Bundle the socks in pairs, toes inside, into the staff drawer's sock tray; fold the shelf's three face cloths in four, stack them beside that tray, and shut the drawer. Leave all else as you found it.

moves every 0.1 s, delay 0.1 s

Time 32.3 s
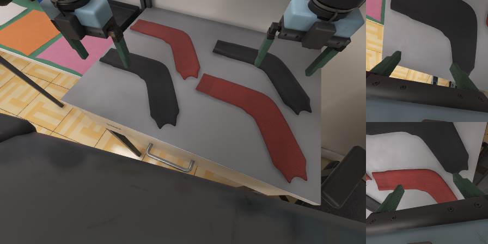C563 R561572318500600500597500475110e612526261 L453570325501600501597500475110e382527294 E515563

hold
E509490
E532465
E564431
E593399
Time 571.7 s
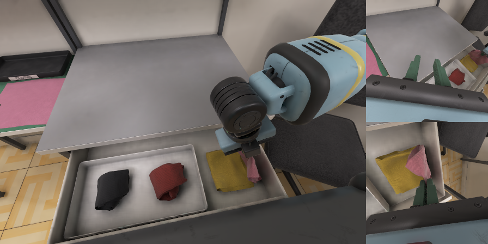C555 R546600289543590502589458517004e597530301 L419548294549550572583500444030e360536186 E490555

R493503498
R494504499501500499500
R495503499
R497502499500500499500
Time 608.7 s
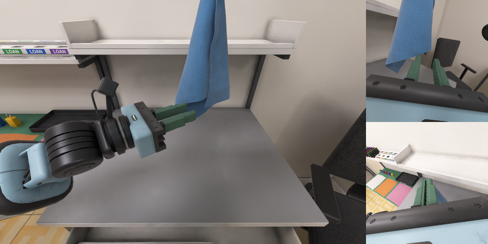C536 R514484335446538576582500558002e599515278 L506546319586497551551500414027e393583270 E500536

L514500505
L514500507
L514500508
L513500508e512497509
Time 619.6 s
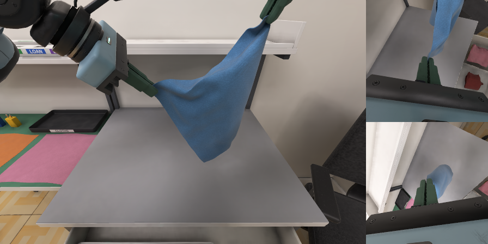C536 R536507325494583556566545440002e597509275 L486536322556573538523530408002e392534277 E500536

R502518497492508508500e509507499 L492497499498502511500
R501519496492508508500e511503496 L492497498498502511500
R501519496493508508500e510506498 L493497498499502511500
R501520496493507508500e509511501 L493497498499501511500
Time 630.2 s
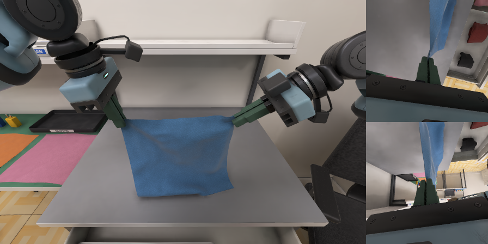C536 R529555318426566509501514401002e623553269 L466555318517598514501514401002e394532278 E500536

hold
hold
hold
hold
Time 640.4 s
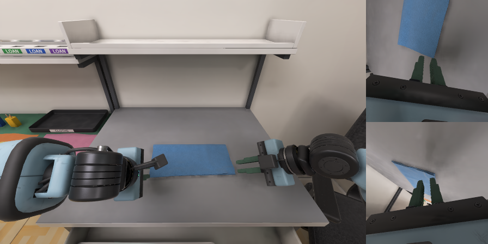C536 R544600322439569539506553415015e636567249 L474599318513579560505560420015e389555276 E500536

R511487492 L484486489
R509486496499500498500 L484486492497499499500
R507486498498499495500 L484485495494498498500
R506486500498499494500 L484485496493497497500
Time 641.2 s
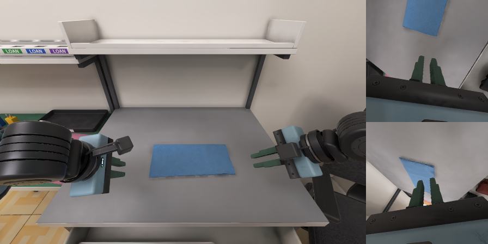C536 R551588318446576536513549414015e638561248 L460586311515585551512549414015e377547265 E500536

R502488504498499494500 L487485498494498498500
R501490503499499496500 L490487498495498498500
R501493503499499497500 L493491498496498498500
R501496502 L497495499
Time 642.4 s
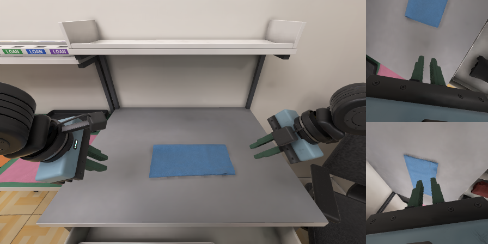C536 R549582321455583531524545414018e633558257 L452578309517589541518539409015e372544259 E500536

R474496506501491492500 L487496495499500501500
R472497507501490491504 L485496494499501501500
R471497506501489491500e472491529 L485496494499501501500
R471498506501489491500 L486496495499500501500
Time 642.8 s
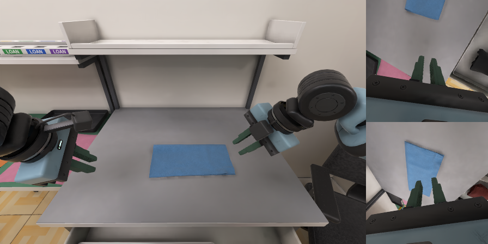C536 R537580323461588527541543419022e623557268 L446577306516590540516538409015e369544255 E500536

R472499506501490491500 L486495495499500501500
R472499506502490491503 L487495495499500501500
R472499506502490492500 L487496495499500501500
R472500506501490492500 L488496495499500501500
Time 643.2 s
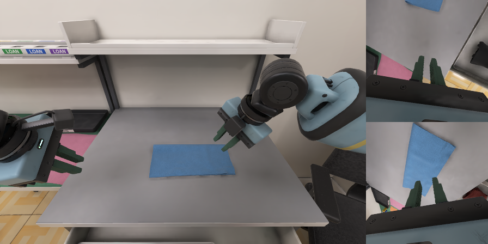C536 R525580326469592523558538428025e610553279 L440574304515591539516537408015e366543249 E500536

R473500506501490491500 L488496495499501501500
R473500505501489491504 L488496495499501501500
R473500505501488492500e468489513 L488496495
R473502505501488493500e469489511 L489496496499500501500
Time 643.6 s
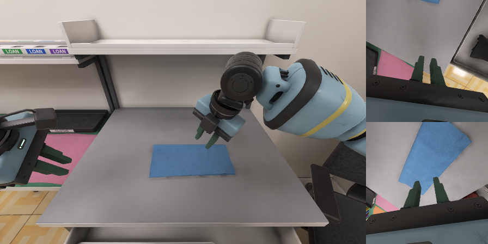C536 R513580328478595520574530439029e596549287 L435573302514592537514536408015e363543245 E500536

R472503505500487493500 L489496496499501502500e496496491
R471505504499487493500 L490496496
R471506504499487494500 L490496496
R471509504499486494503 L490497496499501501500
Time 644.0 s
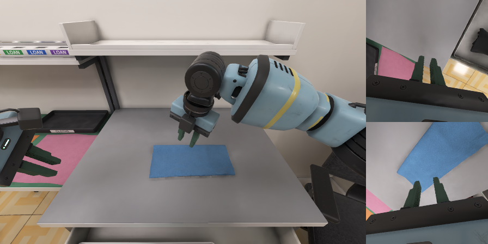C536 R501582330484598516587521455029e581546291 L430572300512592537513535407015e361543241 E500536

R472510505499486494500 L491496496
R473512504499486493504 L491496496499501501500
R474513504500487493500 L491496496
R476513504500487494500 L491496497500500502500
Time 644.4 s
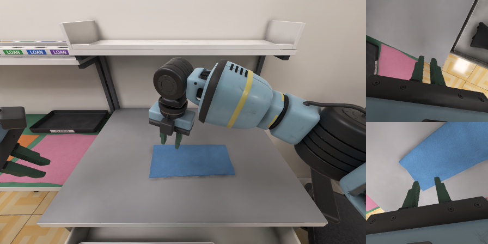C536 R489587332491599511596511474034e565546293 L426570299512593535511534407015e360543237 E500536

R479514504499486494500 L491496497500501502500
R481515503499486494500 L491496497499501501500
R484518503499489494500 L490497496499501501500
R487520503499492495500 L491497496
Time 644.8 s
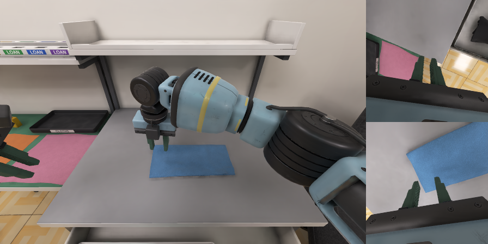C536 R480593333498600509600502493034e550547292 L422568297510593535510534406015e359543234 E500536

R490522503499494495500 L492497497500500501500
R493523502499495496500 L493497498500500502500
R495520502499497497500 L494498498
R497516502499498498500 L496499499500501501500
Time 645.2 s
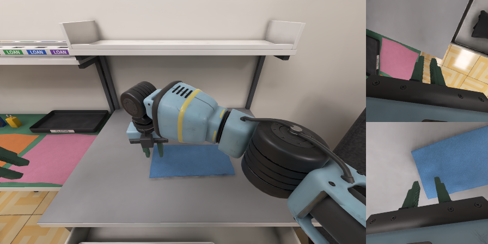C536 R476603334504600507600495502034e540550289 L419567296508594534508534406015e358543231 E500536

R498508501 L497499499
L499500500
R500500500
hold
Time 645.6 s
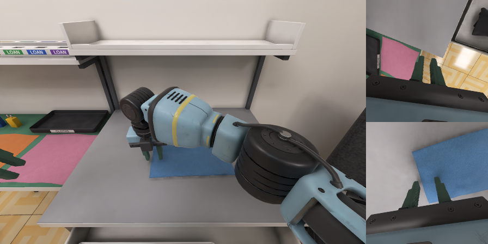C536 R475606335506600506600494504034e537552288 L418567296508594534507534406015e358543230 E500536

hold
R500502500
R500504500
R500506500
R500506500
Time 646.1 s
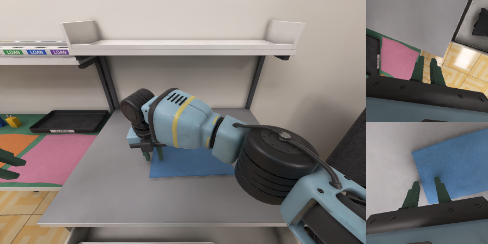C536 R475607335506600506600494503034e537553288 L418567296508594534507534406015e358543230 E500536

R500505500
R500505500
R500505500500500499500
R500505500
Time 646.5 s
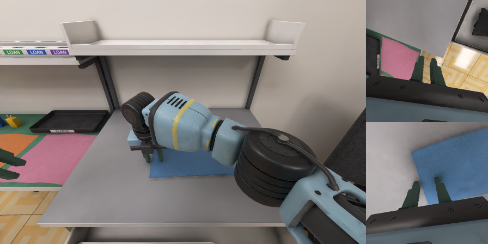C536 R475609335506600506600494504033e537554288 L418567296508594534507534406015e358543231 E500536

R500500500500500500500
hold
hold
hold
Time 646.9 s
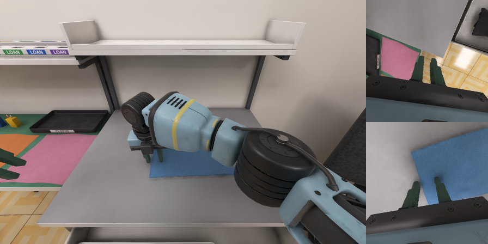C536 R475609335506600506600494504034e537554288 L418567296508594534507534406015e358543231 E500536

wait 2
R500501500
R500502500
R501503500
hold
R501504500500500499495
R502504500
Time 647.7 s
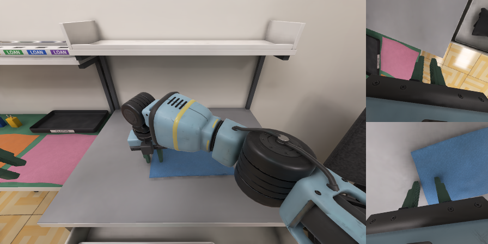C536 R475609335505600506600494504034e537554288 L418567296508594534507534406015e358543231 E500536

R504503500500500499492
R505503500
R506503501500500499490
R506503501500500499490
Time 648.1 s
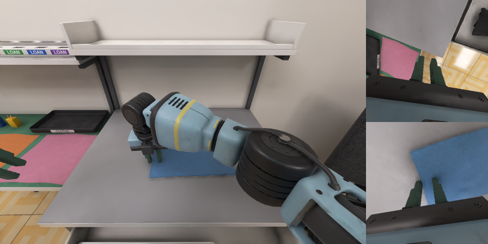C536 R476609335505600507600494504017e538554289 L418567296508594534507534406015e358543231 E500536

R504504501500500499496
R503503500
R503503500500499500496
hold
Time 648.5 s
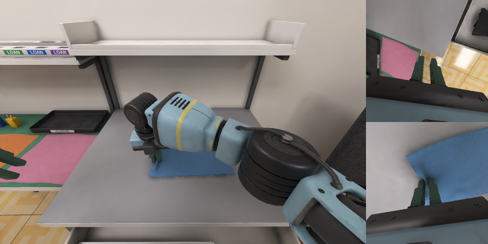C536 R478609335506600507600493504006e539554289 L418567296508594534507534406015e358543231 E500536

R503504501
R504504501
R504503501
hold
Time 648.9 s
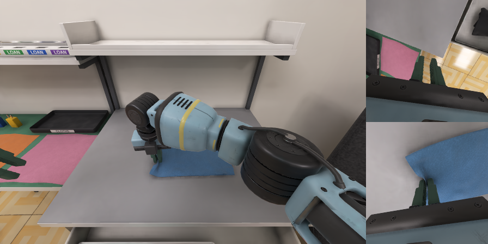C536 R478609335506600507600494504006e540555289 L418567296508594534507534406015e358543231 E500536

hold
R501504500
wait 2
R502500500499500500500
R503496500499500501500
R503491501499500503500
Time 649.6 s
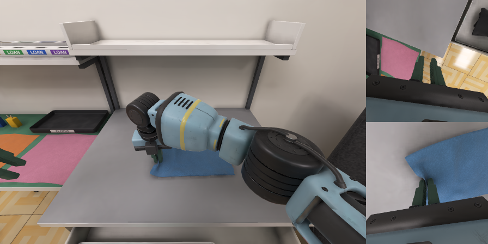C536 R479609335506600506600494504006e541555290 L418567296508594534507534406015e358543231 E500536

R504486500499500503500
R506484500499500503500
R506484500499500504500
R508484500499500504500
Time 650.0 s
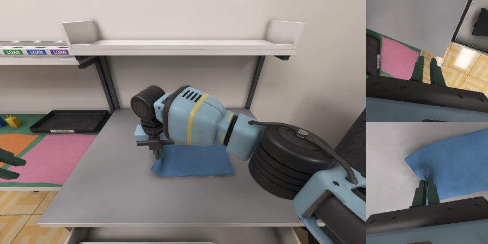C536 R481604335502600505600498504006e545553291 L418567296508594534507534406015e358543231 E500536

R510484500500500504500
R511485500500500504500
R512485500499500504500
R512487500499500504500
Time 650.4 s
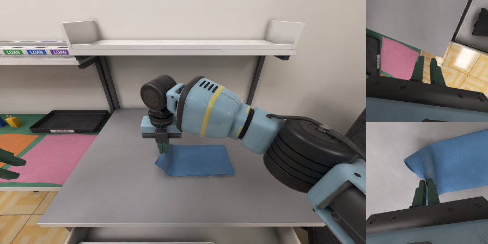C536 R485597335496600504600504504006e553551292 L418567296508594534507534406015e358543231 E500536

R511489501499500503500
R510492501499500502500
R507494500499500502500
R504497499
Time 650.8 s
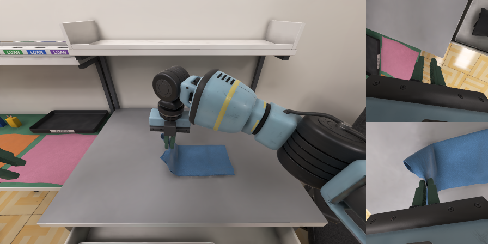C536 R489592335491600503600509504006e559550293 L418567296508594534507534406015e358543230 E500536

hold
hold
hold
R503498501500500501500
R507495501500500502500e511497500
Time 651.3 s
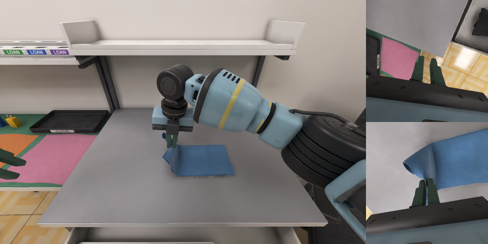C536 R490591335490599503599510504006e561550293 L418567296508594534507534406015e358543231 E500536

R511494501500500504500e518497500
R513493500500500505500
R515492501499500506500
R516493501499500506500
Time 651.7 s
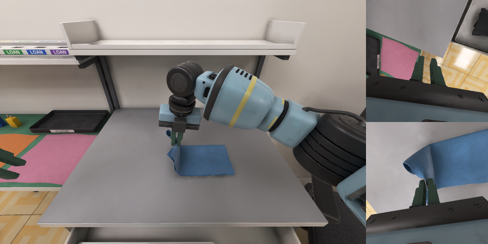C536 R495589335485599503599515504006e567550293 L418567296508594534507534406015e358543231 E500536

R517495500499500506500
R517496500499500507500
R517497500499500507500
R517498501499500507490
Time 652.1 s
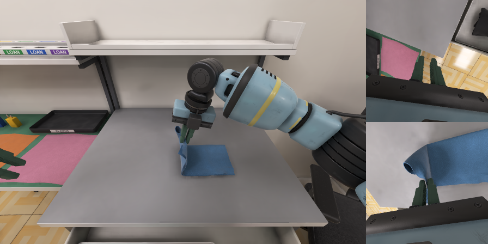C536 R502586336475597501597525504006e577552292 L418567296508594534507534406015e358543230 E500536

R517500501499500507500
R517501500499500508500
R516503500500500508500
R516506500500500509500
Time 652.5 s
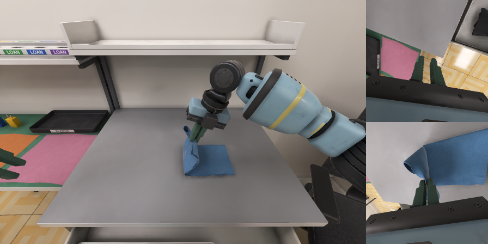C536 R509586336465594500594535503005e587556290 L418567296508594534507534406015e358543230 E500536

R516507500500500509500
R517508500499500509500
R516509500500500509500
R515510501500501509500
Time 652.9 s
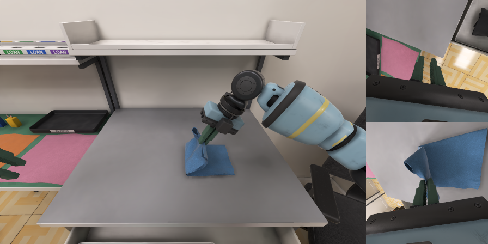C536 R516589336453588500588547503005e597562286 L418567296508594534507534406015e358543230 E500536

R515509500500500509500
R515509500500500508500e518509488
R514510501500500507500
R513511501500500507500
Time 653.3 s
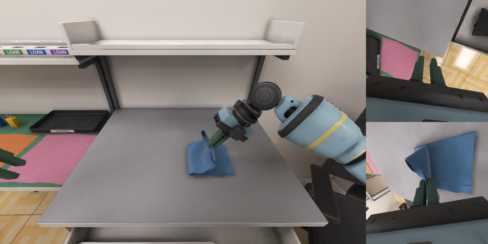C536 R523593336442581500581558503005e605568280 L418567296508594534507534406015e358543230 E500536

R513512500500500508500
R514512500500500508500
R515511500500500507500
R514510501500500506500
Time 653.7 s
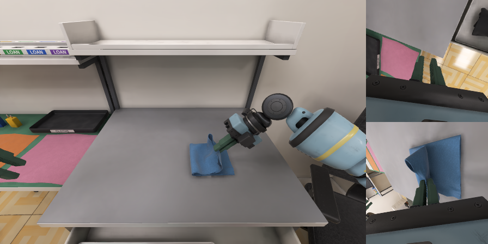C536 R528598336433575500575567503005e610573275 L418567296508594534507534406015e358543230 E500536

R514510500500500504500
R513509500500500503500
R510507500500500503500
R507505500
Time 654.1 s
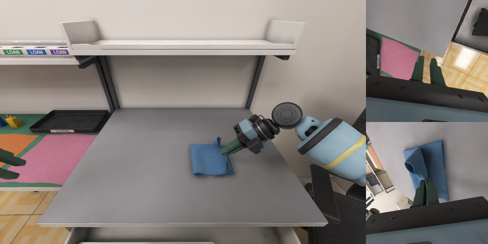C536 R534602337428570500570572503005e614576271 L418567296508594534507534406015e358543230 E500536

R504502500
hold
hold
hold
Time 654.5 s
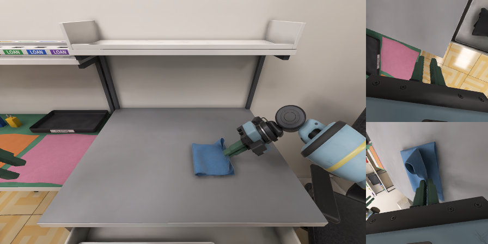C536 R536603337427569500569573503005e615577270 L418567296508594534507534406015e358543231 E500536

R500500500500500501513
hold
R500500500500500500500
hold
hold
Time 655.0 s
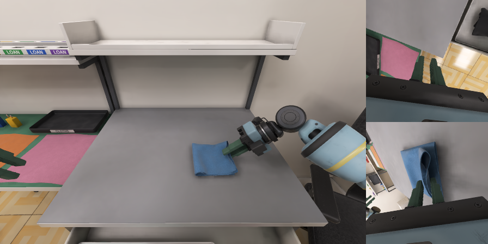C536 R536603337427568500568573503018e615577270 L418567296508594534507534406015e358543231 E500536

hold
hold
hold
R503500500
R506500500
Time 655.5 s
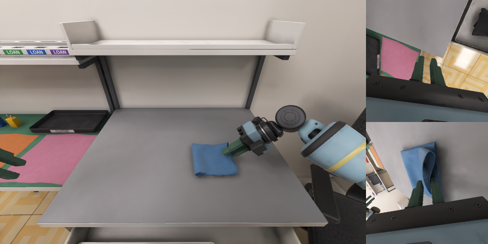C536 R536603337427568500568573503018e615577270 L418567296508594534507534406015e358543231 E500536

R509500500499500500500
R511500500
R514500500
R516500500
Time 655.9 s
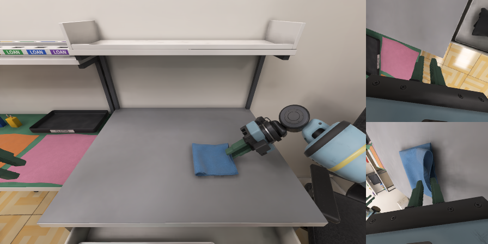C536 R540603337427568499568573502018e616577269 L418567296508594534507534406015e358543231 E500536

R516499500
R515498500
R513496499500500498500
R511494499500500495500
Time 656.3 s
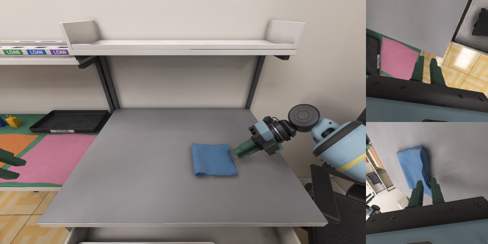C536 R546602337427568499568573502018e618576267 L418567296508594534507534406015e358543230 E500536

R508490498500500493500
R506486499500500493500
R504485499500500493500
R503486499500500492500
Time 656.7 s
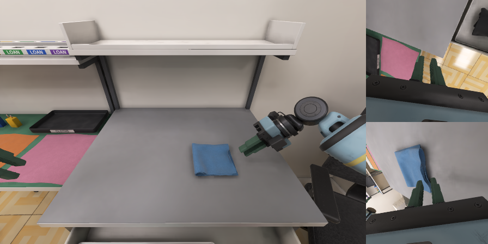C536 R550598336433574500574567502018e620572268 L418567296508594534507534406015e358543231 E500536

R500487499500500491500e498484507
R498488500500500491500
R496488500500500492500
R495488499499500492500
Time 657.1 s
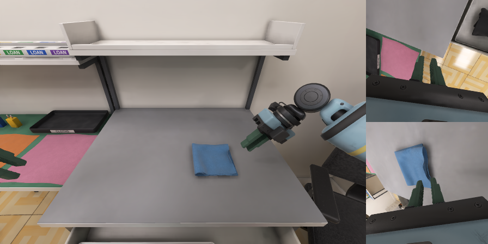C536 R551593336443582500582557502018e619567270 L418567296508594534507534406015e358543231 E500536

R493488499500500492500
R493490499500500493500
R493492499500500494500
R494495499500500496500
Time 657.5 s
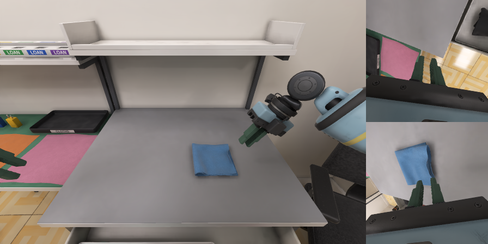C536 R548588336453588500588547502018e616562274 L418567296508594534507534406015e358543231 E500536

R496497499500500498500
hold
hold
hold
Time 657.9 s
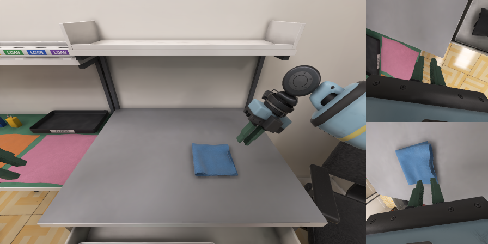C536 R546587335456590500590544502018e614561276 L418567296508594534507534406015e358543231 E500536

R496500501500500498500
R490500501500500496504
R485501501500500494500
R482501501500500493504
